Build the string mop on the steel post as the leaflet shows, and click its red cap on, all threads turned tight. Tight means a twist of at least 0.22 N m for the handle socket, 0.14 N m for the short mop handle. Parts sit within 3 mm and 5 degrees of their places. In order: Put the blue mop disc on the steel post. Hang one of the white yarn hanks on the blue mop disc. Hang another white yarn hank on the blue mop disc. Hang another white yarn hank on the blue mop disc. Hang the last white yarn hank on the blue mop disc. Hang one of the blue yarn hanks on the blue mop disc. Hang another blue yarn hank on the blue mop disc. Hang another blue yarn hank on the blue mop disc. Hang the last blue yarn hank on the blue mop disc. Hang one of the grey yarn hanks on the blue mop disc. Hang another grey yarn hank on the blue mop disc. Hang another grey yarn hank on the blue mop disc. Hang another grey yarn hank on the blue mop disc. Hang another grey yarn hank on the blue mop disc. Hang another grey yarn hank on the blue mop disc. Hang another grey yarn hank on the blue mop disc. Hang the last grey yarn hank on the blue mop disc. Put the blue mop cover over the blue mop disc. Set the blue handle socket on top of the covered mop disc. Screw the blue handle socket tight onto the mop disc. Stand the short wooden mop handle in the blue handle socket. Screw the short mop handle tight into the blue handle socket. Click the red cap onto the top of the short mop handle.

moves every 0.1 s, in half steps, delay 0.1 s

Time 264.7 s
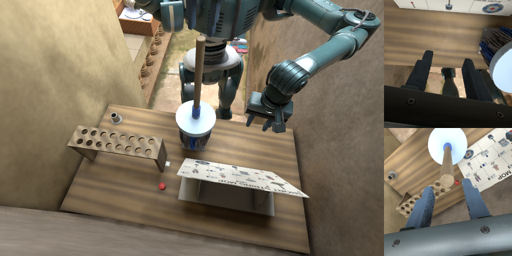C560 R506560347501600499585499448045e439528375 L555625321500600500405500532042e613573368

R477556460500474500500
R474582455500470500500
R471592452500468500500e473546480
R471594452500468500500
R471594452500468500500
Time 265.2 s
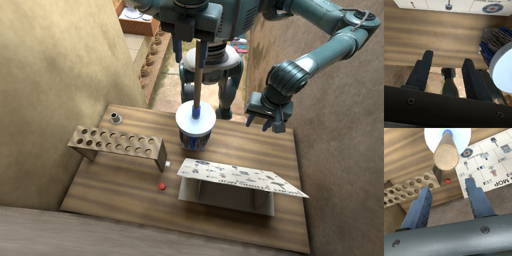C560 R499578336500600499596499471048e434537370 L555625321500600500405500532042e613573368

R471596452500468500500
R470596450500468500500
R471594452500470500500
R471594452499470498500e490540488
R471594452499468498500
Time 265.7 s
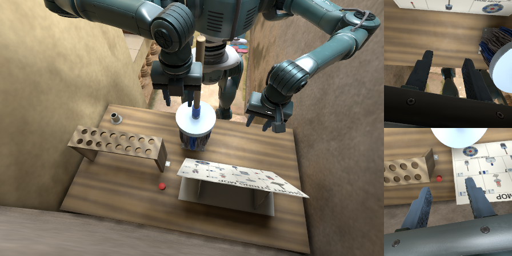C560 R492603324500600500600500499048e429551365 L555625321500600500405500532042e613573368

R471594452500468500500
R471594452500468500500
R470594450499468498500
R470594450497468499500
R471594452497468499500e510532482
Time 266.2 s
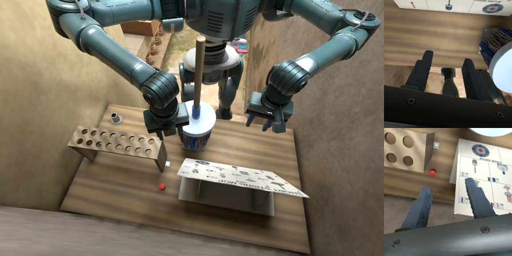C560 R484627311501600500596499528048e428561361 L555625321500600500405500532042e613573368

R473596451500468500500
R473594451500468500500
R473594451499468498500
R473592451499470498500
R476592456497472499500
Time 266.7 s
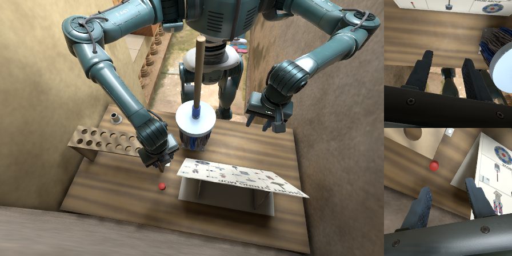C560 R476652298500600501584499555048e432572355 L555625321500600500405500532042e613573368

R480594461497476499500
R482592469498480501500
R485590474500482500500
R491586479499486498500
R493584485499492498500
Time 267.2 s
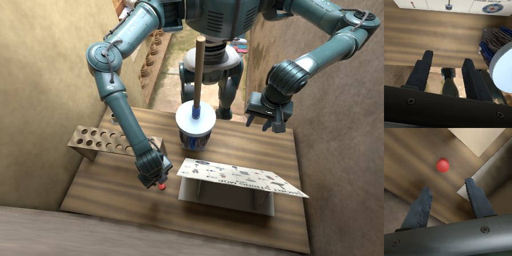C560 R471674290500600501572500569048e441586349 L555625321500600500405500532042e613573368

R495580489498494501500
R497580492498496501500
R501570497
R500556500
R500536500
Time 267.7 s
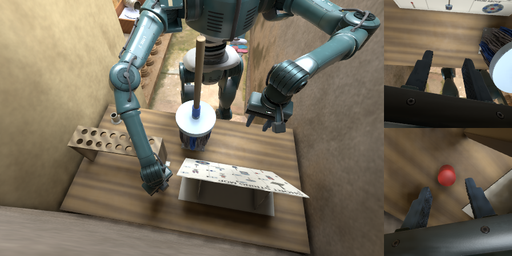C560 R470697288500600501568500573048e450600348 L555625321500600500405500532042e613573368

hold
hold
hold
hold
R496510500
R492522503
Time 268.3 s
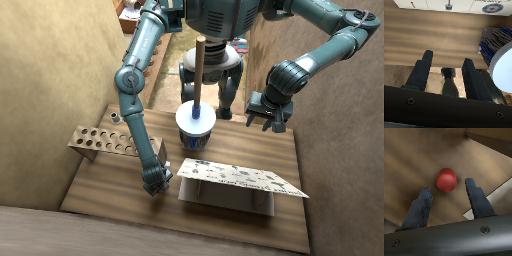C560 R470700288500600500568500573048e452604348 L555625321500600500405500532042e613573368

R495530503
R498530501
R501530502
R500526500
R500516500
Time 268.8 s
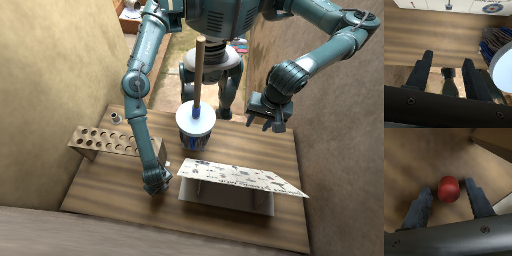C560 R469707288500600500568500573048e456609349 L555625321500600500405500532042e613573368

hold
hold
R500500500500500500460
R500500500500500500460
R502500499500500500460
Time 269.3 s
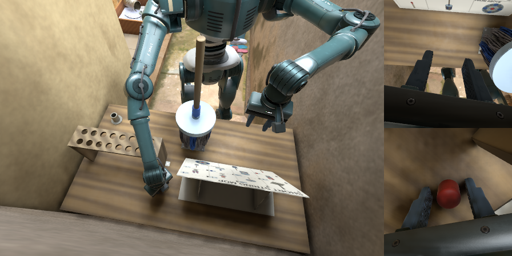C560 R469709288500600500568500573043e457611349 L555625321500600500405500532042e613573368

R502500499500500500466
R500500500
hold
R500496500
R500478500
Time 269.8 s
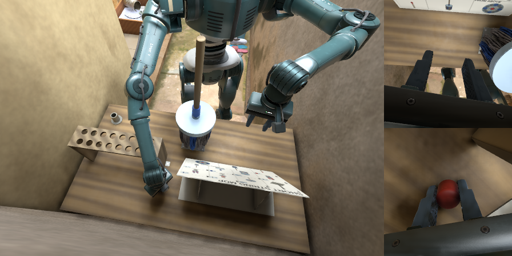C560 R469709288500600500568500573029e458611349 L555625321500600500405500532042e613573368

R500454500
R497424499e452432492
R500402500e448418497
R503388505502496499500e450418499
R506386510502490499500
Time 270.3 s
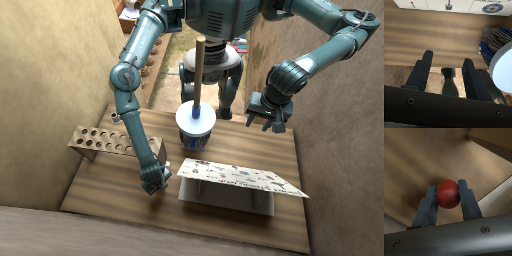C560 R469694288500600499568501573029e448599348 L555625321500600500405500532042e613573368

R508386516502484499500
R512388523500478500500
R518390529501470502500
R522394534503466501500
R524402537502462499500
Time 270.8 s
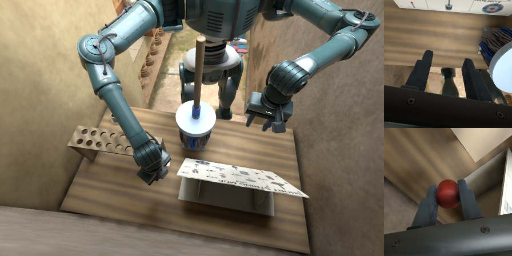C560 R472665293500600499556501583029e436580352 L555625321500600500405500532042e613573368

R522410538502460499500e479454518
R523414540502460499500
R525416539503460501500
R526416540501460502500
R525416539500460500500
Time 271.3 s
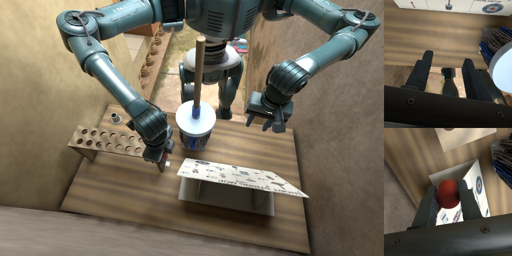C560 R478641303500600500524500597029e430569358 L555625321500600500405500532042e613573368

R525416539502460499500
R525416539502460499500
R525416539502460499500
R525416539500460500500e502466511
R525416539500460500500e505466508
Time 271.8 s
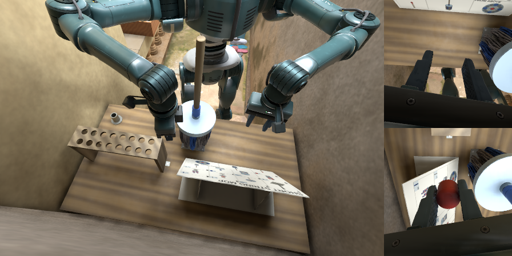C560 R485619313500600500488500599029e427562361 L555625321500600500405500532042e613573368

R525416539500460500500e507466507
R525416539503460501500e510468505
R525416539503460501500e513466506
R525416539502460499500
R525416539500460500500
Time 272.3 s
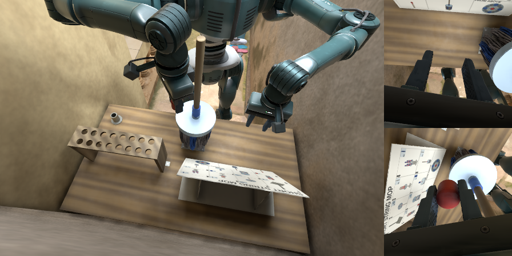C560 R491597323500600500453500588029e429553364 L555625321500600500405500532042e613573368

R525416539500460500500
R525416539500460500500
R525418539502462499500e523460507
R525416539502460499500e526444519
R525416539500460500500e528430532
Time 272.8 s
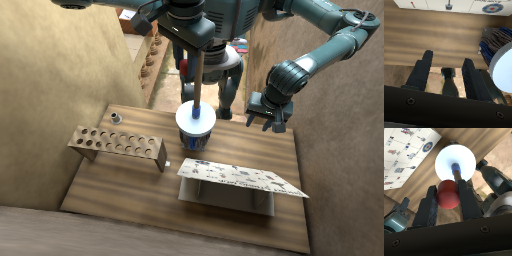C560 R498575333500600500425500566029e434545365 L555625321500600500405500532042e613573368

R525418539500462500500e531430537
R525420539500462500500e531444530
R523430535500462500500e530464517
R521460532500466500500
R516494525502474499500
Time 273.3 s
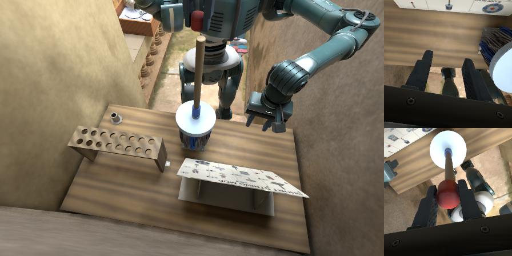C560 R504554344500600500407500536029e442529372 L555625321500600500405500532042e613573368

R510522515502484499500
R504534507
R499526503500498500500
R500510500
hold
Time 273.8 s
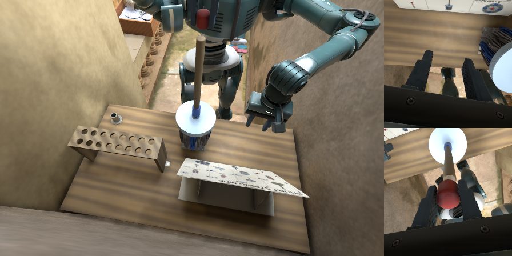C560 R507557347500600500403500523029e441531371 L555625321500600500405500532042e613573368

R500500500
R500502500
R498516504
R499530506
R498536504497500499500
R499534503e488508503
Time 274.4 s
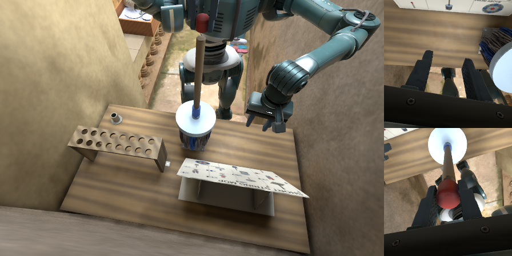C560 R507561348500600500403500523029e440532370 L555625321500600500405500532042e613573368

R498528501
R499522503
R500514500
R500506500
hold
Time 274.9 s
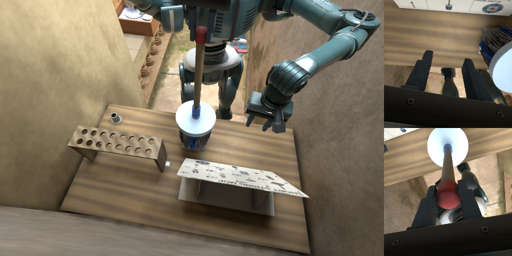C560 R506567348500600499403501523029e438534370 L555625321500600500405500532042e613573368

hold
R500510500
R500520500
R500526500
R500522500
R500516500
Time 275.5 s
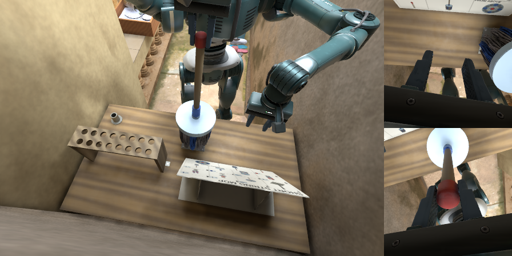C560 R506570348500600499403500522029e437536370 L555625321500600500405500532042e613573368

hold
R499514498
hold
hold
R499510498
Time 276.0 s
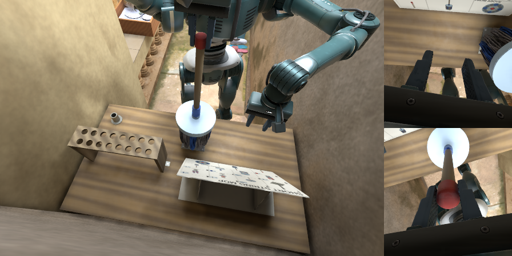C560 R506571349500600498403501523029e437536370 L555625321500600500405500532042e613573368

R499504498
R499500498
R500496500
hold
hold
hold
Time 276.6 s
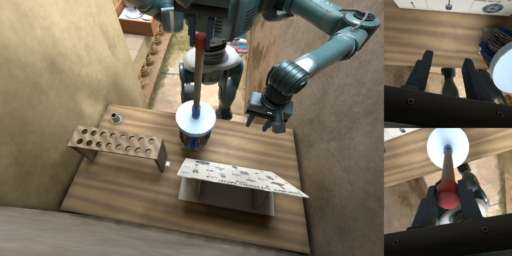C560 R506571348500600499403501523029e437536370 L555625321500600500405500532042e613573368

R500500500500500500517
hold
hold
hold
R500498500
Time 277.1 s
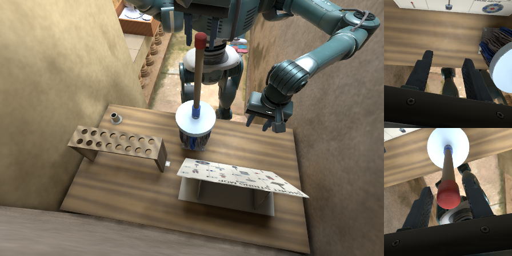C560 R506571348500600498403501523046e437536370 L555625321500600500405500532042e613573368

R500482500
R500464500e508482509
R498452504
R491448508500500500534
R474464522
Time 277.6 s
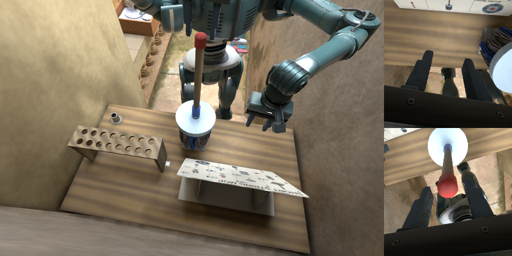C560 R506563349500600499403501523046e438533371 L555625321500600500405500532042e613573368

R455482538
R436496555e444518538
R427498564e437524543
R428500565e439530542
R435500558e448530538
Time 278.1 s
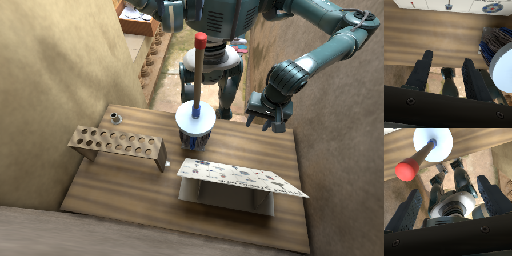C560 R492559361501600498403501523080e428536379 L555625321500600500405500532042e613573368

R450500544e460522538
R466500532e472510534
R482500516e488502522
hold
hold
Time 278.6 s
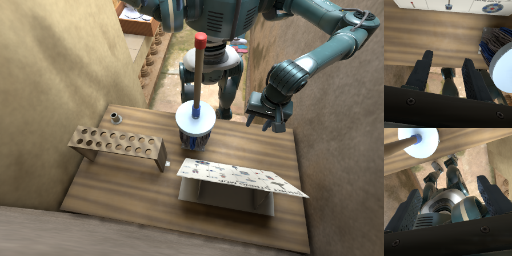C560 R482559370501600498403501523080e418541388 L555625321500600500405500532042e613573368

hold
hold
hold
hold
hold
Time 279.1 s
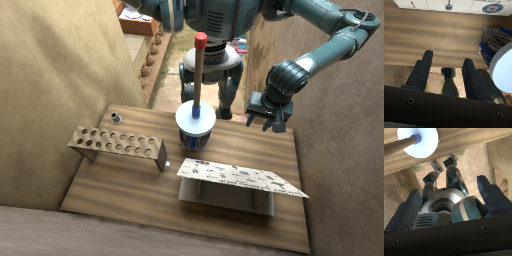C560 R482559370500600499403501523080e418541388 L555625321500600500405500532042e613573368

hold
hold
hold
hold
hold
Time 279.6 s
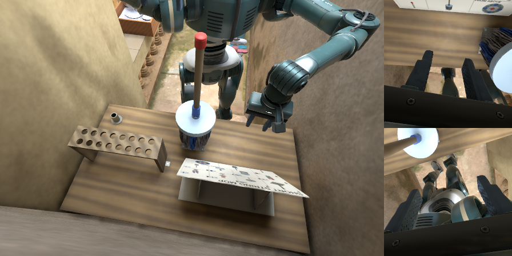C560 R482559370500600499403501523080e418541388 L555625321500600500405500532042e613573368

done
